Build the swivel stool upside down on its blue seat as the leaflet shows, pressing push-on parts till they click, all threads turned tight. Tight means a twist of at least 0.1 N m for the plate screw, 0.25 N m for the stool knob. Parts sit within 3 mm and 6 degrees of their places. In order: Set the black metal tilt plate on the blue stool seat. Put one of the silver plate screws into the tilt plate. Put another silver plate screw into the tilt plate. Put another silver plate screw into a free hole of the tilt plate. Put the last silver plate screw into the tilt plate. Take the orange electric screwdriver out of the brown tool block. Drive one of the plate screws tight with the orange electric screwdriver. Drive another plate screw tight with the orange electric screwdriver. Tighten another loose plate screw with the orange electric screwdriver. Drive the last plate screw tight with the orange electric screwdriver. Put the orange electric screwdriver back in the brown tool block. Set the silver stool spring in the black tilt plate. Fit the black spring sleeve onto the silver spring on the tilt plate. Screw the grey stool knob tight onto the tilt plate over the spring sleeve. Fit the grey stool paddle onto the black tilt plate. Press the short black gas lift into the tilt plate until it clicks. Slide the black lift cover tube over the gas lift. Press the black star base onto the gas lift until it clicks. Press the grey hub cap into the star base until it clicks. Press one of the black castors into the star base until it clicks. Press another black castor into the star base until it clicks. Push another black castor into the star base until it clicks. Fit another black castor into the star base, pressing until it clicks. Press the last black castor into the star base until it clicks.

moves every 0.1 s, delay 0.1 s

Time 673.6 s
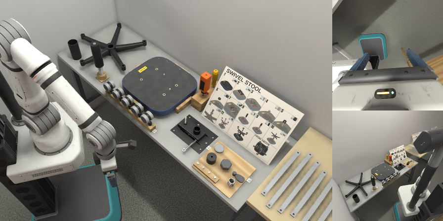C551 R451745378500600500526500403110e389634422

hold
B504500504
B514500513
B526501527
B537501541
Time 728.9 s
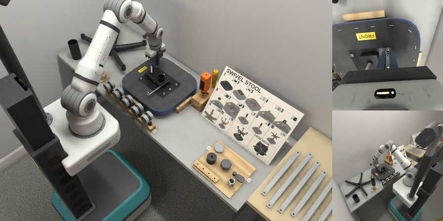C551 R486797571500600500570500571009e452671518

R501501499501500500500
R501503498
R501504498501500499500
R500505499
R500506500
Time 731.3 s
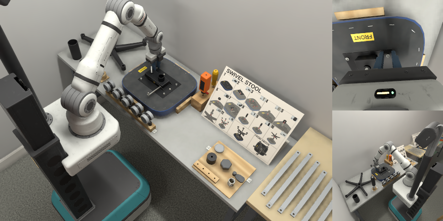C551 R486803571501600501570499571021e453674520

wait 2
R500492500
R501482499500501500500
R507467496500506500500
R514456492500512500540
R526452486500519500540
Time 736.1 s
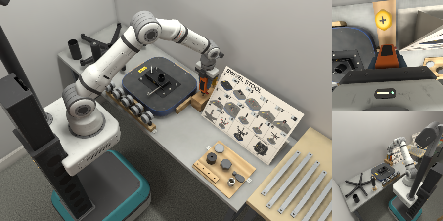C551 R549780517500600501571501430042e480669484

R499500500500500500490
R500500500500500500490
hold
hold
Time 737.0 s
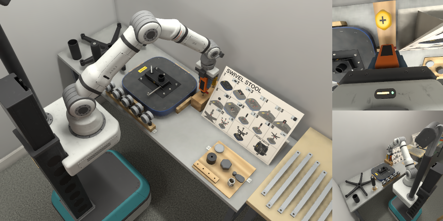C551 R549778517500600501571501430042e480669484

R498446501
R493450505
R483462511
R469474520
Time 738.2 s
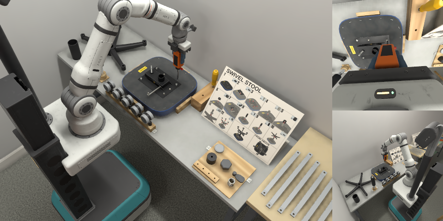C551 R514759539500600500571500430042e454651488

R498508501
hold
R500500500
hold
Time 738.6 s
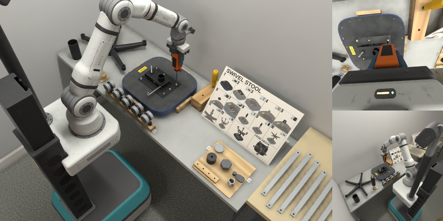C551 R514761539500600500571500430042e455652489

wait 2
R500502499
R500507497
R500510497
R500509498
R500507500
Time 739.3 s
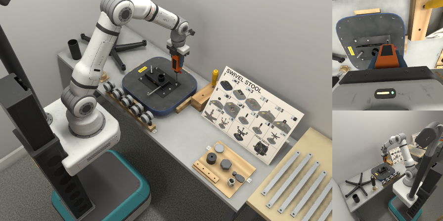C551 R514764538500600500571500430042e456652489

R499506500
R499507500500501500500
R499508500
R500509500
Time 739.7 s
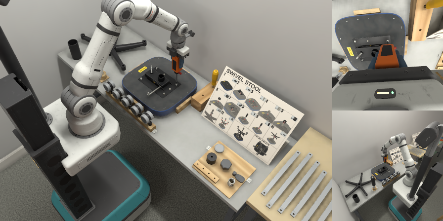C551 R514765538500600501571500430042e457653490

hold
hold
R499509500500501500500
R499510500
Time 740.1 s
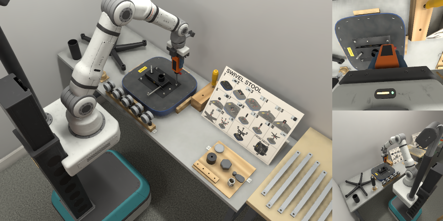C551 R514765538500600500571500429042e457653490

hold
R500509500
hold
R500509500
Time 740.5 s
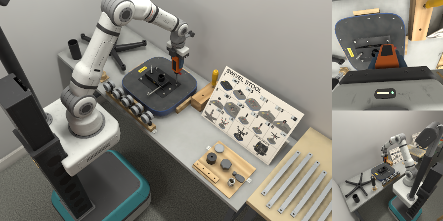C551 R514766538500600500570500429042e457653490

R500509500500501500500
hold
R500509500
hold
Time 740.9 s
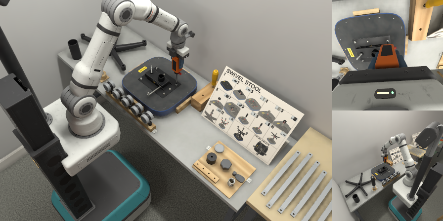C551 R514766538500600500570500428042e457653490

R500509500
R500510500500501500500
hold
hold
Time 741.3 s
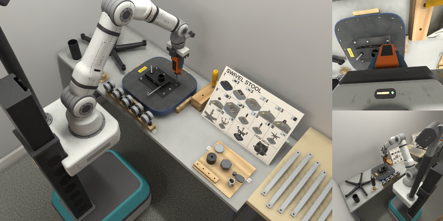C551 R514766538500600500569500428042e457653490

hold
hold
R499509499500501500500
hold
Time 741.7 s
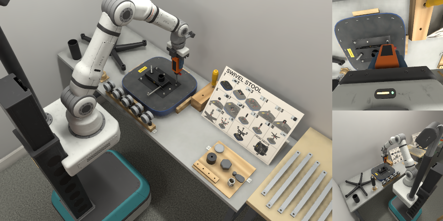C551 R514766538500600500569500428042e457653490

R500509500
R500509500
hold
R501500501500500500500
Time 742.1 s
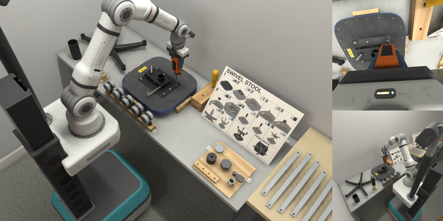C551 R514767538500600500570500428042e457653490

hold
hold
hold
hold
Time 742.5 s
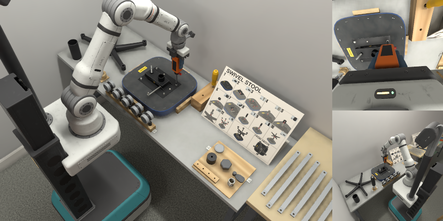C551 R514767538500600500570500429042e457654490

R500493500
R499485498500499500500
R491474491
R481466481
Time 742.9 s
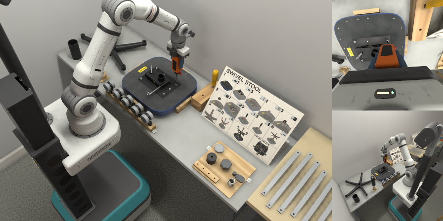C551 R513762537500600500571500430042e455651488

R468478468
R461491462500501500500
R466503466
R477511477
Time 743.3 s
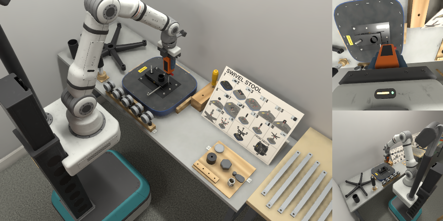C551 R500757524501600501570500429042e443642478

R490514490
R496510496
R499504499
hold
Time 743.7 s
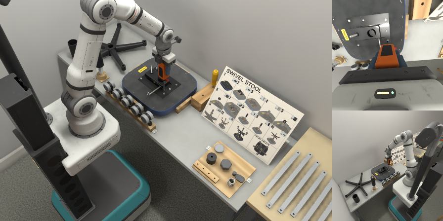C551 R497761521500600500570500429042e443642477

hold
hold
hold
R500502500
R500506499
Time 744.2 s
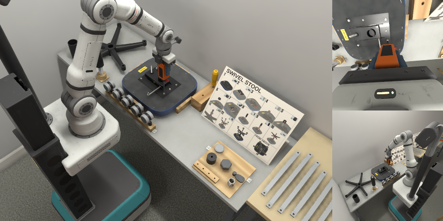C551 R497762521500600500570500429042e443642478

R500509499
R500509499
R499507499
R499506500
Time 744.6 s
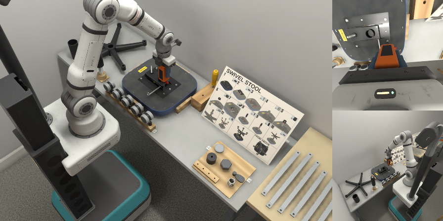C551 R497765521500600500570500429042e445643479

R500507500
R500508500500501500500
hold
hold
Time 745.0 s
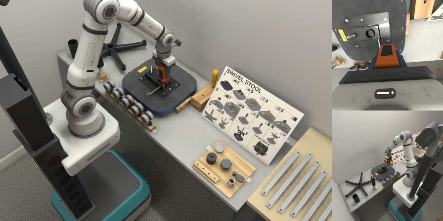C551 R497766521500600501570500428042e445643479

hold
R500508500
hold
R500508500500501500500
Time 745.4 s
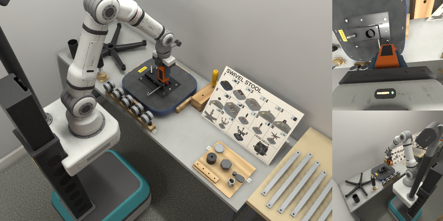C551 R497766521500600501570500428042e445643479

hold
R500508500
hold
R500508500
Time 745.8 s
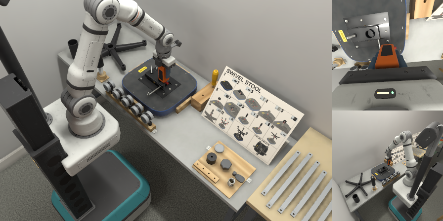C551 R497766521500600501569500428042e445643479

R500508500500501500500
hold
R500508500
hold
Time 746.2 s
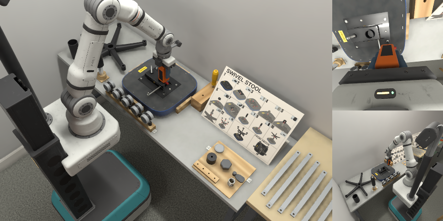C551 R497766521500600500569500427042e446644479

hold
R500508500500501500500
hold
R500508500
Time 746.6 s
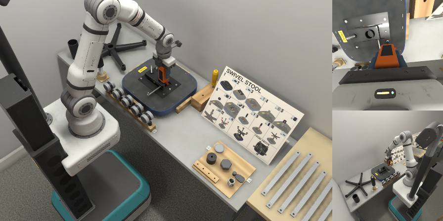C551 R497766521500600500568500427042e446644480

hold
R499508500
hold
R499508500500501500500
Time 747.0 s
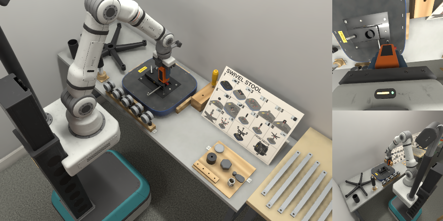C551 R497767521500600500568500427042e446644480

R500508500500501500500
hold
R501500501500500500500
hold
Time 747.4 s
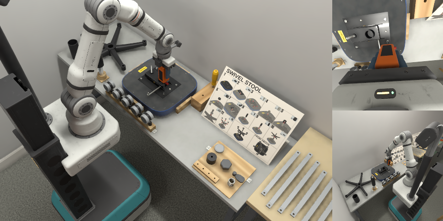C551 R497767521500600500569500428042e446644480

hold
hold
hold
hold
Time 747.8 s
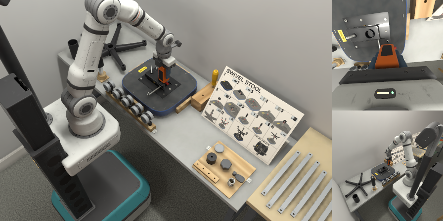C551 R497767521500600500569500428042e446644480

R500493500500500500500
R499485501500499500500
R493474506
R484470513
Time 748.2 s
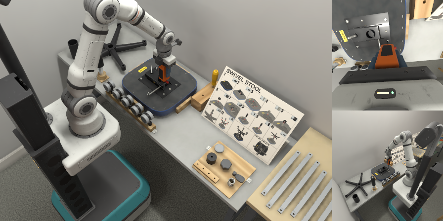C551 R497763522500600500569500428042e445643479

R472474525
R461480535500499500500
R454489540
R453496541
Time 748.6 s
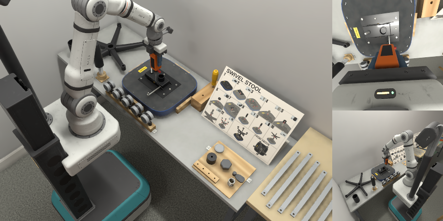C551 R482754535500600500570500429042e434640479

R456505538501500500500
R461511533
R473516523
R485516513
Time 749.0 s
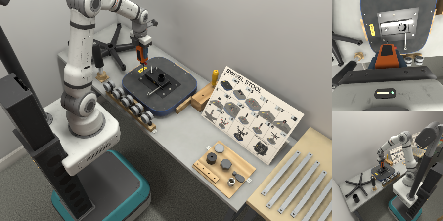C551 R468756547501600500570500429042e431640484

R494513505
R498509501
hold
hold
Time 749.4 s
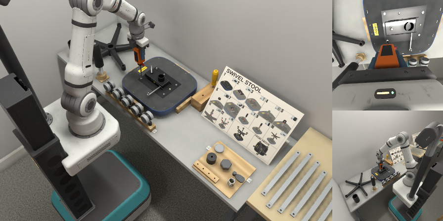C551 R465762549500600501570500429042e431642488

R500499500
hold
hold
R499502499
R498507499
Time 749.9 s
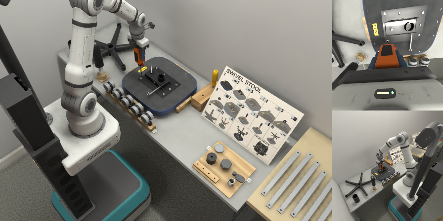C551 R465762550500600501570500429042e431642488

R498510499
R499508500
R499506499
R500506500
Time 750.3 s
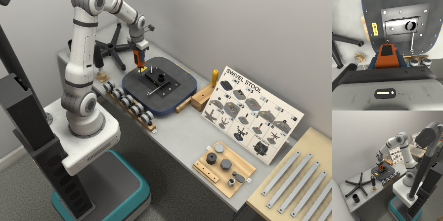C551 R465765549500600501570500428042e432643490

R500508500
R500508500500501500500
hold
hold
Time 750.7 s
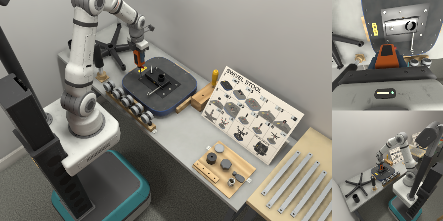C551 R465765549500600501569500428042e432643490

R500508500
hold
R500508500
R500508500500501500500
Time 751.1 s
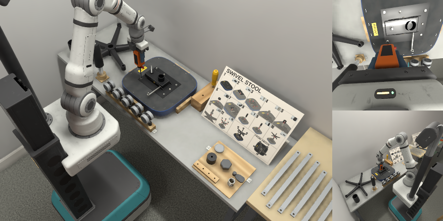C551 R465766549500600501569500428042e432644491

hold
hold
hold
hold
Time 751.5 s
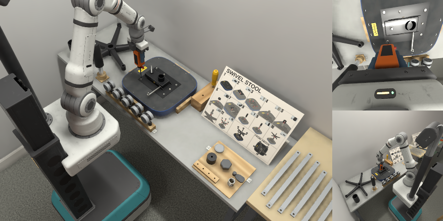C551 R465766549500600501569500427042e432644491

R500508500
R500508500500501500500
hold
hold
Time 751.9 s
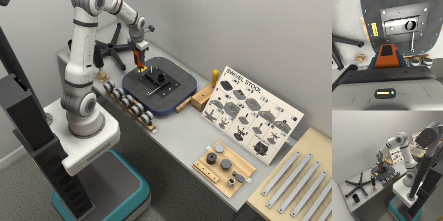C551 R465766549500600501568500427042e432644491

hold
R500508500
R500508499500501500500
hold
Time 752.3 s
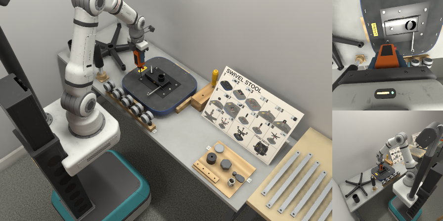C551 R465766549500600501568500427042e432644491

hold
R500508500
hold
R500508500
